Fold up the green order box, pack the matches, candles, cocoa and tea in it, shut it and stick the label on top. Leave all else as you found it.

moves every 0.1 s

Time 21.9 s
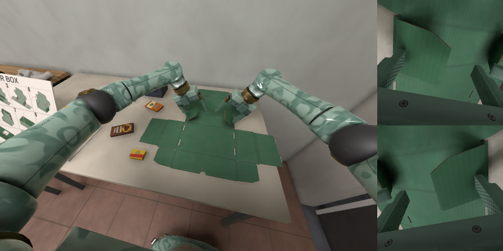C548 R545600363455589509587546483107e590549288 L510600371545589491587454483108e439548320 E512548

R522493468497500484503 L467493479503500516500
R516500457497500487500 L468500466502500513500
R509502448497499490500 L472502456502501510500
R504502444498499492500 L475502450501501507500
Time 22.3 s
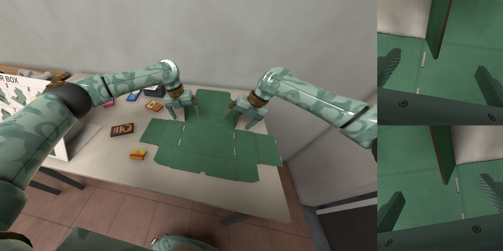C548 R552599347473596506594528481110e605544281 L497599358527596495594472482109e423544318 E512548

R502502443498500493500 L476502449501500507500
R502503444498500493500 L476502449501500507500
R502504444497500493500 L476503449501501507500
R502504444497499493500 L476504450500501507500
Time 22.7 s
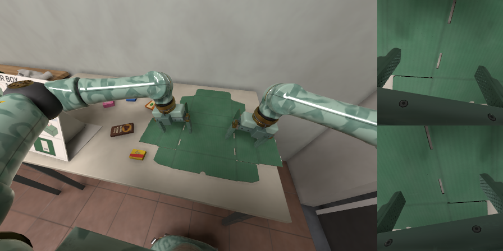C548 R553600324483598504597517481110e616541272 L487600337518598498596482481109e410541314 E512548

R502506445498499493500 L477506451500500507500
R502514452498500495500 L480513458500500506500
R502521464498500496500 L485521468500500505500
R501524479 L492524481
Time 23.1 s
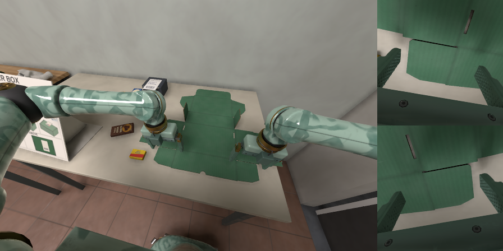C548 R554606304491600502598509481110e621542266 L479606320509600499598490481109e403541311 E512548

R500520492 L497521492
R500512498 L499512497
L500503499
hold
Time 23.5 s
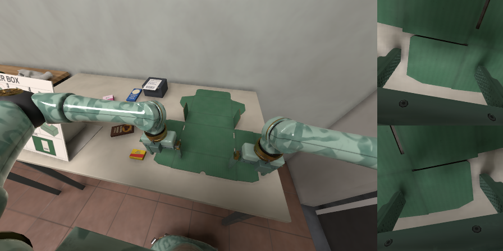C548 R554611303492600502598508481110e621545266 L478611318508600499598492481109e403544311 E512548

hold
R496501498 L504502497
R493501497 L507502494
R491500498 L509501494
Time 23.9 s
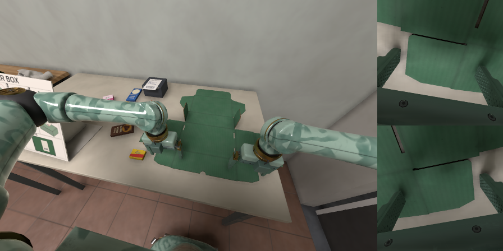C548 R553611302493600502598507481110e621544266 L479611317507600499598493481110e405544311 E512548

R491499500 L510500495
R493494501500500504500 L507494498499500496500
R496487501501500505500 L504488499499500494500
R495480500502500507500 L504481498499500492500
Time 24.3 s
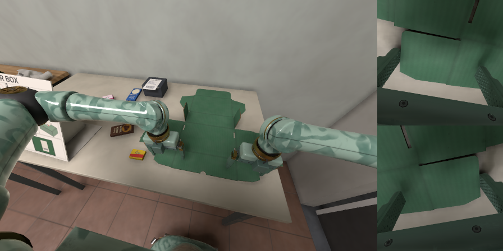C548 R552609302490600501598510481110e621544266 L480609316509600498598491481110e404543311 E512548

R494477500502500508500 L506477498498500491500
R492475501502500511500 L508475498498500489500
R490474501502500512500 L510473498497500488500
R487473502503500513500 L513473497497500487500
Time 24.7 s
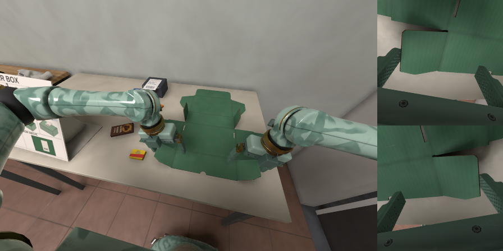C548 R549599302478597504596523481110e624541262 L483599316522597495596477481110e399540309 E512548

R488476502503500513500 L511476497498500487500
R504487499502500510500 L495487500498500490500
R522502495501500506500 L478502505499500493500
R524521494501500504500 L476521505
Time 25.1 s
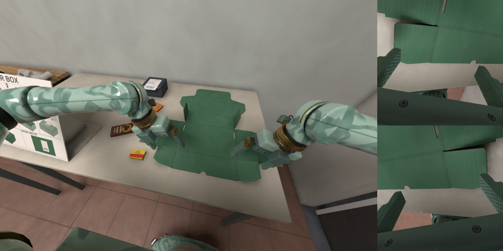C548 R551594302465593507592536482110e629541254 L481594316536593493591464482109e391541302 E512548

R516535496 L485535503
R500530500 L500530500
R488515503 L512514498499500499500
R487495503501500505500 L513495497499500494500
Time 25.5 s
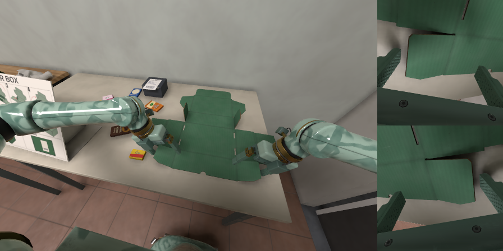C548 R552605301463593507591538482110e629547252 L480605316537592492591462482109e390546300 E512548

R492481501502500511500 L508481498498500489500
R491474500503500513500 L508474497498500488500
R486474501503500511490 L513474496498500489491
R482481504 L518481496e505494506
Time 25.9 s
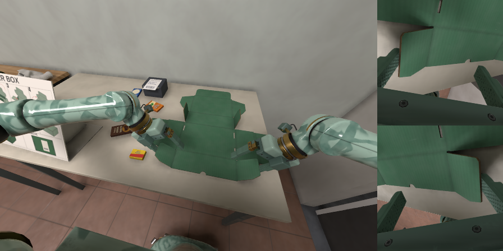C548 R548596302449585510584552484100e631546249 L484596315551585490584448484101e388546298 E512548

R479491505500500501480 L521490495499500499479
R479500504 L521500495
R481506503500500500485 L519507496500500500485
R484510503 L516510496
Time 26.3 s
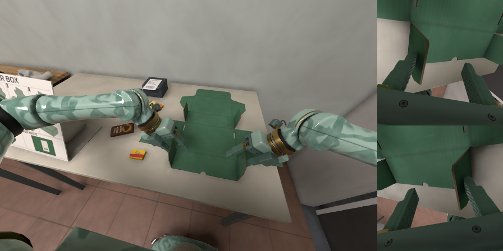C548 R540595304448585510583553484065e627547256 L492595314552585489583447484065e394545304 E512548

R485511503500500500495 L515510496500500499495
R485513503 L516512496
R484514502 L516514496
R486516502 L513516497
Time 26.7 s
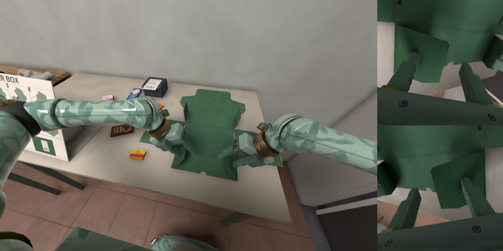C548 R533600305448585510584552484060e623551261 L499600312552585489583447484060e400549307 E512548

R490515502 L510515498
R495510501 L505509498
R500502499 L500502500501500501500
R511492497502501495500 L489493502504499504500
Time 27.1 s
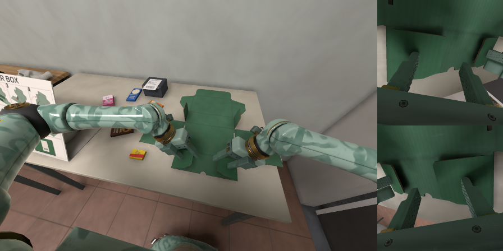C548 R531604306448585510583553484060e621554262 L501604312552585490583447484059e402552308 E512548

R521487496504502489495 L479488504508498508496
R521492496506502485500 L479492504511498511500
R516500497506503484495 L484500503512498513495
R514505498506503483500 L487505504512497514500
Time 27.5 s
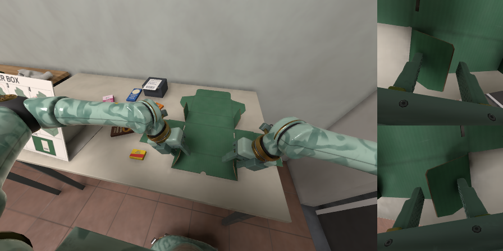C548 R539602305466592518591537484050e623548263 L494602314539592503591463480050e401546309 E512548

R512507498506503482495 L488507503512497514495
R511507498506502482500 L489507502513497514500
R511506498506503482495 L489507502513497514495
R511506498507503482500 L490506503513497514500
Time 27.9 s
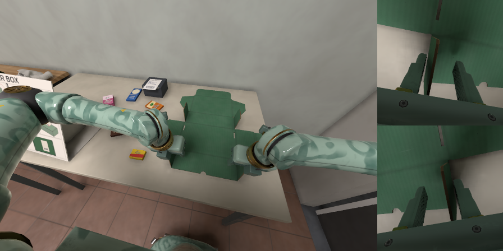C548 R544605304491596527597514483040e618544269 L489605315519596522597486479040e408543313 E512548

R510506498506502484500 L490506502512498512500
R507503499504501490500 L494503501508499508500
L497501500
R500499500500500499500
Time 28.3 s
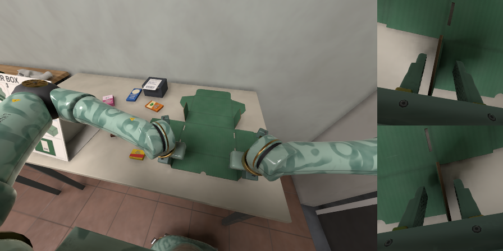C548 R547606304506594534598500481040e614543274 L486606316507594534598500480040e414541316 E512548

R499500500500500499460 L500499500500500500460
R500500499
hold
L500500499
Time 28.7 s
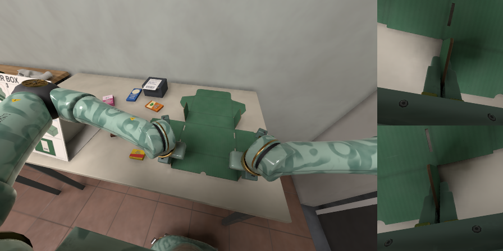C548 R546606303507594534598500481003e614543274 L486606316507594534598500480003e414541316 E512548

hold
hold
R500498501494500501500 L499498501494500501500
R500496502488500503500 L500497502488500503500
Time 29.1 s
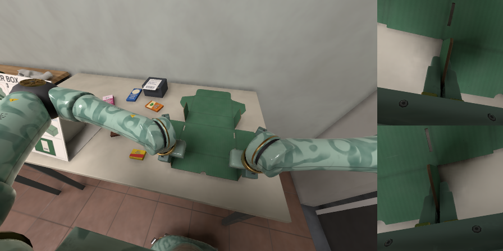C548 R546606304506596529598500481003e614542274 L486606316506596528598500480003e414541316 E512548

R501495503484500503500 L500496503484500504500
R501495503482500503500 L500496503482500504500
R501495504481500504500 L500496504481500504500
R501495505480500504500 L501496505481500504500
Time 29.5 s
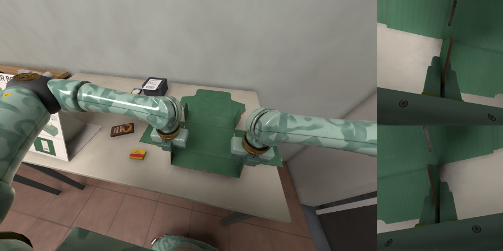C548 R547604306500600503598500481003e614539275 L486604318501600503598500481003e415538316 E512548

R501495505480500504500 L501497505480500505500
R500495505480500504500 L501497505480500505500
R500496505481500504500 L501498505480500504500
R500497505481500504500 L501499505481500504500
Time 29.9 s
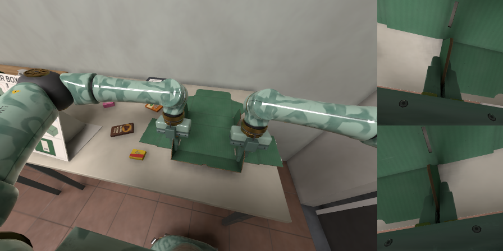C548 R547602308496596474598499481003e609538279 L487602320495596474598500481003e420536318 E512548

R500498505482500504500 L500500505482501504500
R501498505485501504500 L501501505484501503500
R500499503491501502500 L501501503490500502500
R500500501497500501540 L500502501497500500540
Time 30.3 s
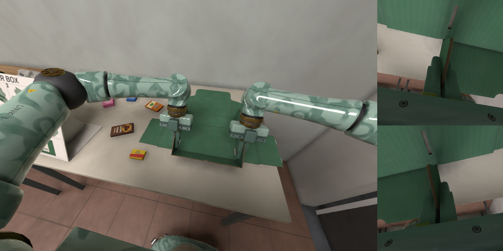C548 R548602310492590456598499481003e603538283 L487601322491590457598500481003e427537320 E512548

R499500499500500500540 L500502499500500500540
R499500499501500500540 L500502499500500500540
R500499500501500500525 L500500500500500500525
hold
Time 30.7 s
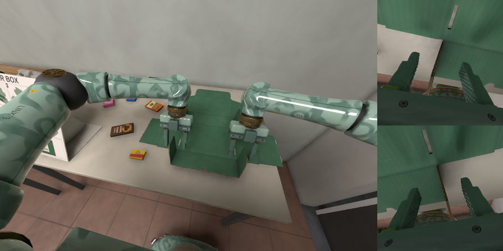C548 R548602310492590457598500481060e603538283 L487602322491590457598500481060e427537320 E512548

hold
R501500501501500500515 L499500501501500499515
R505499510507500499500 L499499512507500497500
R510498521514501498516 L499498524514500496516
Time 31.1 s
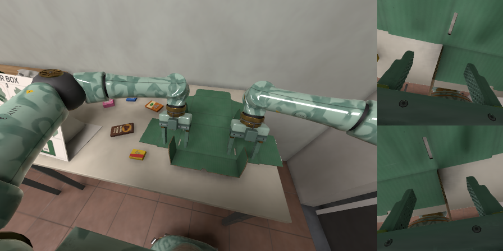C548 R549602313492593463598500481088e604538283 L487602325494593463598499481088e425537319 E512548

R513497526518501498500 L499497529518499495500
R514497528520500499515 L499496531519499494515
R516497527519500499500 L497496531518499494500
R520497525518501499504 L491496531517500494504
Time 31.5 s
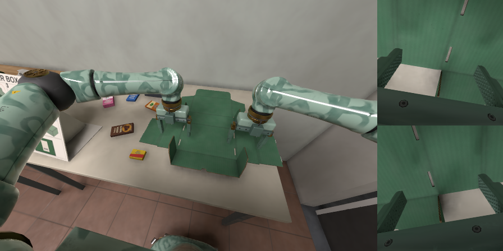C548 R555600325494599489598504481110e609538279 L486600339502599488598496481110e420537318 E512548

R532497516514501499500 L476497528513500495500
R545499506509500500500 L461499523508500496500
R551501498505500501500 L452501519504499497500
R550504493502500502500 L452505514501500498500
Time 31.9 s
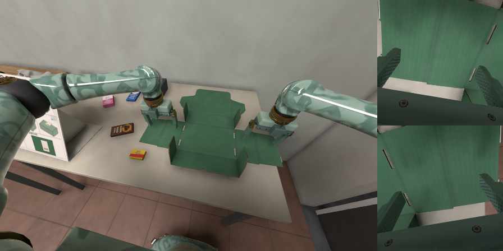C548 R574601327493600501598507481110e619539269 L469600348507600499598493481110e406538313 E512548

R538514493 L462515509500500498500
R525525495 L475525505
R512526498 L488526503
R504520499 L496520501
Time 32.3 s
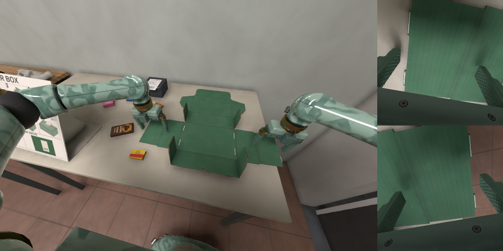C548 R583610325492600501598508481110e624544262 L460610350509600498598491481110e399543308 E512548

R500511499 L500511499
hold
hold
R499500500
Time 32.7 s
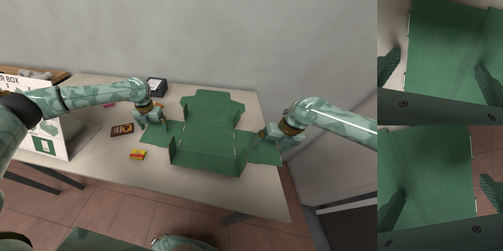C548 R583612326492600501598508481110e624545262 L460611350507600499598493480110e400544308 E512548

hold
hold
R497498501 L503503498
R495497502 L507502497
R493498502 L510501496
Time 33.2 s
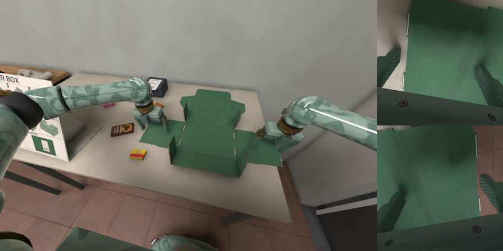C548 R582611326492600501598508481110e624545263 L461611350506600499598493481110e400544309 E512548

R493498501500500501500 L512500495
R496493501501500502500 L509494497499500496500
R497486501501500504500 L506487498498500494500
R494479500501500507500 L506480497498500492500
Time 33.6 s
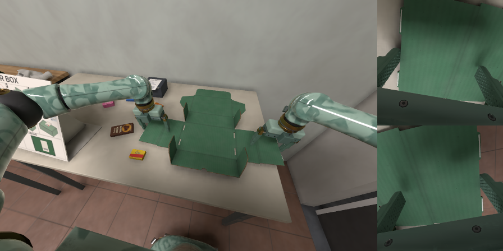C548 R581608326489599502598511481110e623544263 L462608349510599498598489481110e400543309 E512548

R492476500502500508500 L507476497498500491500
R489474501502500510500 L511473497498500489500
R487472502503500512500 L514471496498500488500
R483472503503500514500 L517471495497500487500
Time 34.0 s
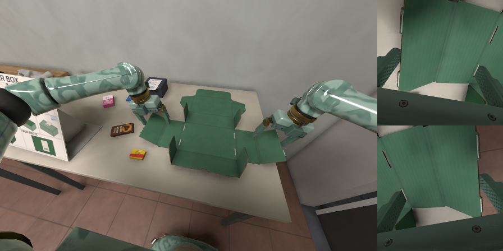C548 R578596327476597505595524481110e626541260 L466597349524597496595476482110e397540307 E512548

R484475503503499513500 L516475495497500487500
R504489499502499510500 L497489500498500489500
R523502495501500507500 L478501504498500492500
R521505495 L479505503
